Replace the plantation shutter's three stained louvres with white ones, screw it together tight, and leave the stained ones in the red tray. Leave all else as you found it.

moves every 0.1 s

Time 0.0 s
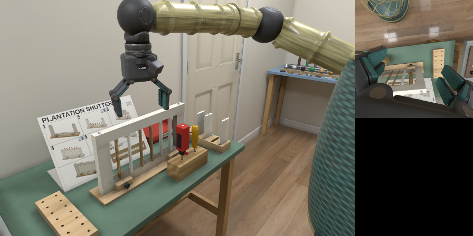C523 R474556400500600500408500460112e573505468

hold
B501500504
B504500514
B508500527
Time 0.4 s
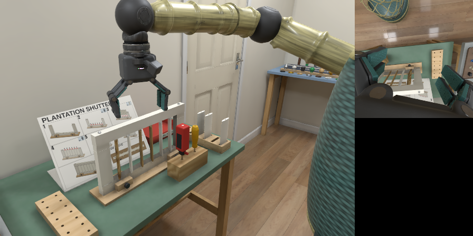C523 R473556397499600500409500458112e570505468

R499501499 B512500540
B516501552
R499500499 B519501561
R499500499 B521501567
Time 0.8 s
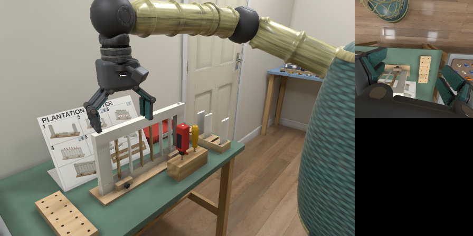C523 R464556377499600500418500443112e551505464

B522501572
R500500499 B522502574
B523502574
B522501568
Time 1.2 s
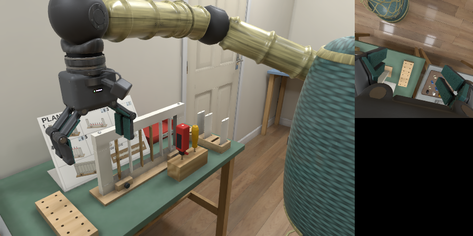C523 R459556348500600500432500426112e524505453

B519501562
B517501555
B514501544
R500500501 B510501533
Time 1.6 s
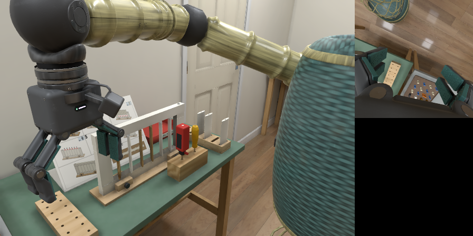C523 R458556329499600500445500417112e505505441

B506500518
hold
R501499502
hold
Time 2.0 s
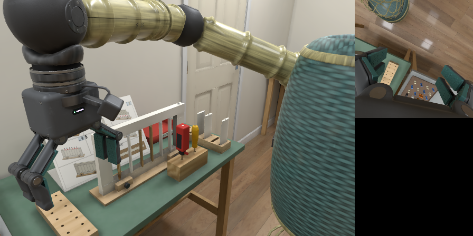C523 R459556327499600500446500416112e502505439

hold
hold
hold
R504502513
R509505527500501500495
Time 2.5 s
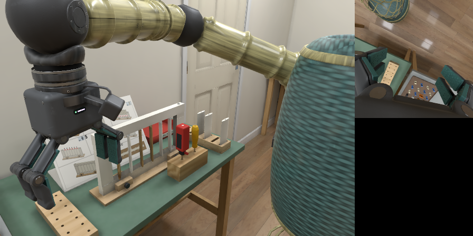C523 R459557329499600500446500416112e502505441

R512507540500502500500
R514508546500502500494
R515509548500502499500
R516509549500502499496
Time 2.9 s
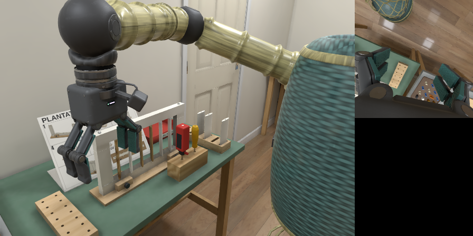C523 R465560348499600500444499417104e505506461

R516509550500502499500
R516509550500502499497
R515509549
R515509548501502499497
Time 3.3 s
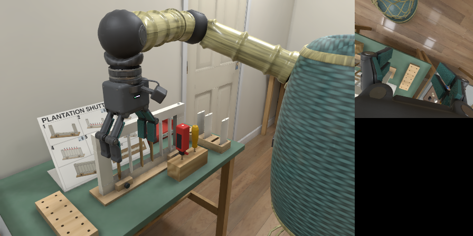C523 R473565370499600499442499419096e512508483

R515509548
R516509549501502499497
R516509550
R515509550500502499497
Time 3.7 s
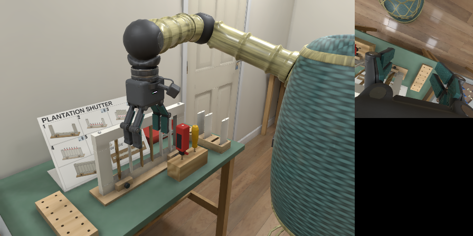C523 R480569391499600500439500420090e523510503

R515509549500502499500e528511542
R515509548501502500496e530512542
R515509549501502500500
R516509549501502499497
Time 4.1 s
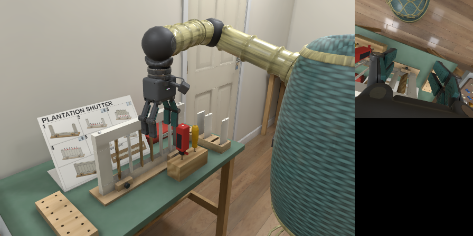C523 R487573412499600500437499422082e537515522

R516509549500502499500
R515509548500502499497
R515509549501502499500e539513533
R515509548501502500497
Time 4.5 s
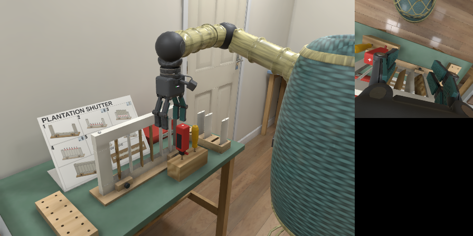C523 R494577434500600500435500424076e554520538

R515510548501502500500
R516509548501502499497
R515509548500502499500e545514525
R514508544500502500500e544513522
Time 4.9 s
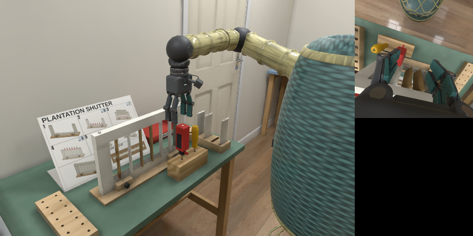C523 R501581455500600500433500426070e575525550

R511507535e534509515
R507504523501501500500e522506509
R503502511
hold
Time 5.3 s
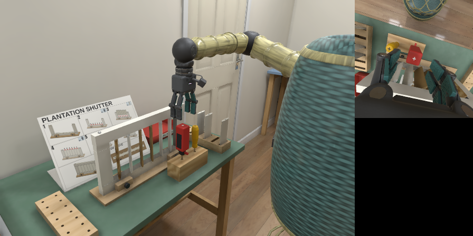C523 R504583466499600500431499427070e586528555

hold
hold
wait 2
R499499499
hold
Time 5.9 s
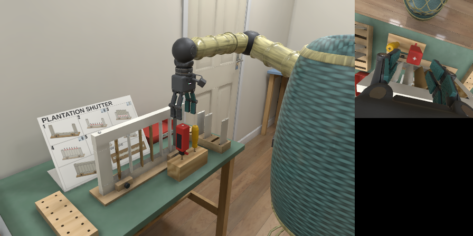C523 R504583466499600500431500427070e586528555

hold
hold
R500513499
R499528499
R499541500
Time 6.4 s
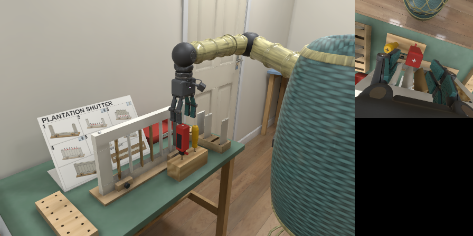C523 R504589466500600500431500427070e585531555

R499546500e496525502
R500544499501500501500e496525502
R500537499e497520501
R501529499
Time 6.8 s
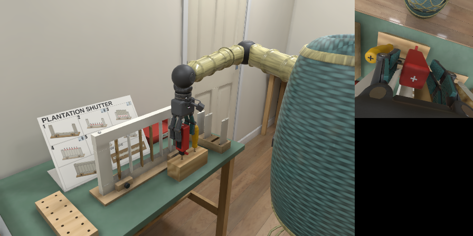C523 R504608466499600501431500427070e583540555

R501521499
R500510500
R500503500
hold
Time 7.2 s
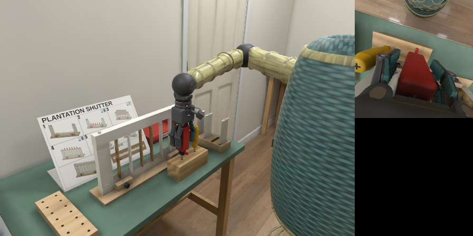C523 R504614466499600501431500427070e583543556

R500499499500500500460
R500499500500500500460
R500500500500500500460
R500500499500500500460
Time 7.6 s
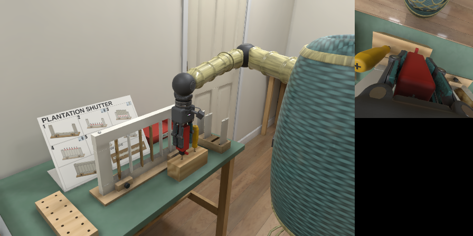C523 R504613466499600501431500427042e583543556

R500500499500500500490
R500500499500500500490
R500500500500500500490
hold
hold
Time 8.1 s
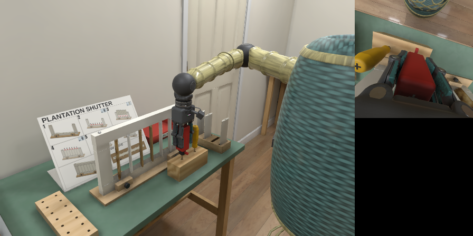C523 R504613466499600501431500427042e583543556

hold
hold
R500489499
R499477499
R499470499e501487499
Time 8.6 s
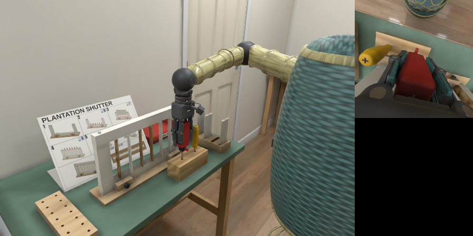C523 R504607466499600501431500427042e583540555

R500469499e503487500
R500468500e502486499
R500465500
R499458500
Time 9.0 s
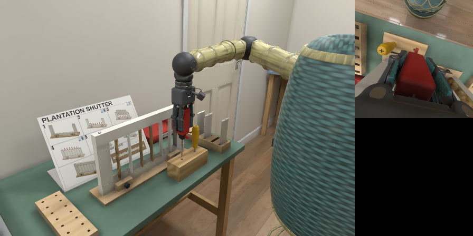C523 R504593466498600501431500427042e584534555

R499451499
R500446499500500499500e502475496
R500445500
R499444500
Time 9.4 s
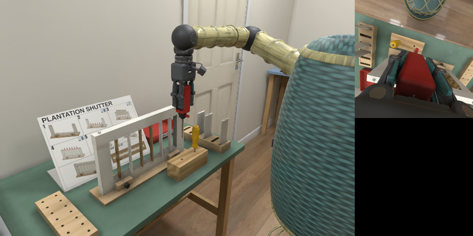C523 R504570467499600501431500427042e586523554

R498444500
R494445504500499500500e500478494
R488450509
R476461518499500499500
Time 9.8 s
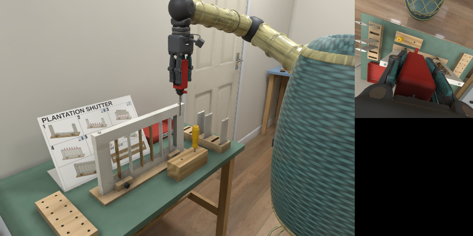C523 R500547470499600500432500427042e586513551

R465472525
R460486530
R458495532e490489492
R457500533e489490492
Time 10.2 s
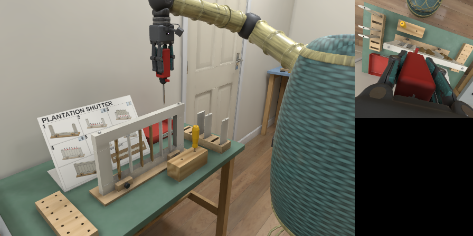C523 R482542483501600499432500427042e581509548

R458501532
R465513526
R474527520
R486540511
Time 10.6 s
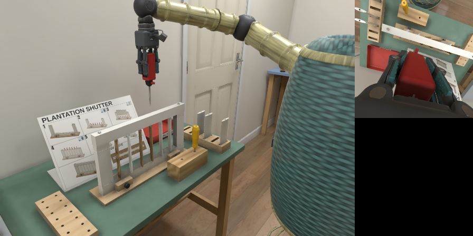C523 R469549494500600500432500427042e575511546

R496550503
R500553499
R501551499e500526507
R502540499
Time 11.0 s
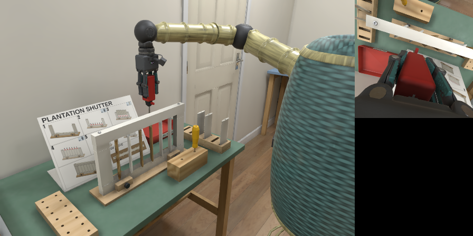C523 R468572494500600500432500427042e575520549

R503526497
R505511494
R508503492
R509499492
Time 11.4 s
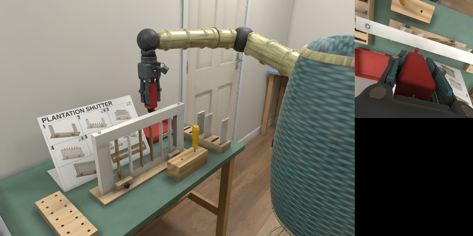C523 R471577492499600500432500427042e576524550

R508499493
R505499495
hold
R500498499
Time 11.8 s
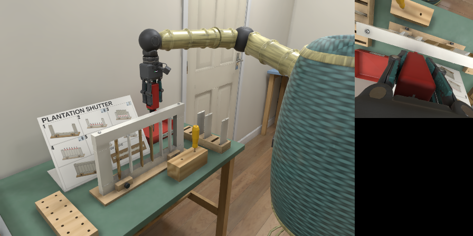C523 R472577490500600500432500427042e576524550

hold
hold
hold
R494493505
R489484509
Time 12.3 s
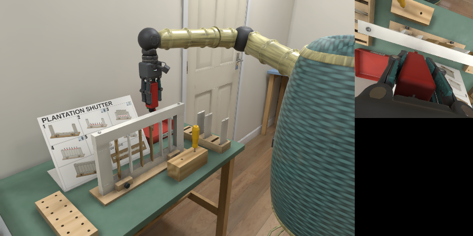C523 R471575492500600500432500427042e576523550

R492468507
R498455502
R500446498e499479494
R499445497
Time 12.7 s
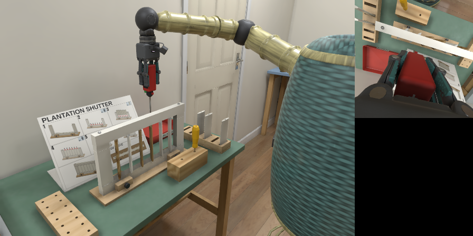C523 R470556493499600500432499427042e576516548

R495452492
R490462484
R481479469
R474495457
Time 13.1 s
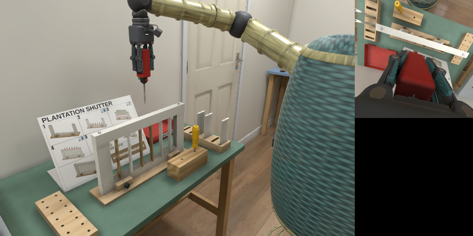C523 R464543483500600500432500427042e569507542

R470502452e460496475
R471502453
R472502453
R472503452
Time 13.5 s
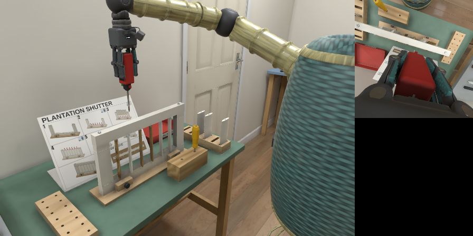C523 R451544463500600500432500427042e551505530

R471503452
R471503453
R472502454
R474502456
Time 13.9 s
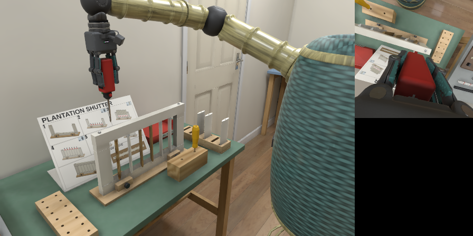C523 R438545443500600500432500427042e535503515

R479502464
R485501476
R493499489
hold
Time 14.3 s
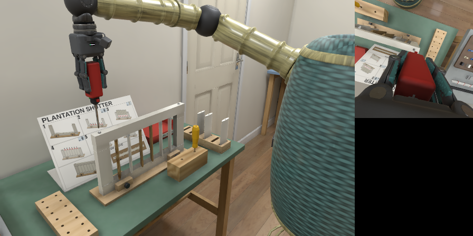C523 R432546434500600500432500427042e527503505

hold
hold
hold
R500505499501500500500
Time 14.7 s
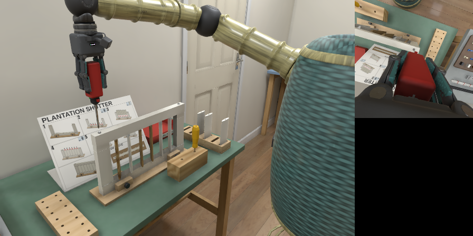C523 R432546434500600500432500427042e528503506

R500509498501501499500
R500509499
R500507500
R500507500e498507502
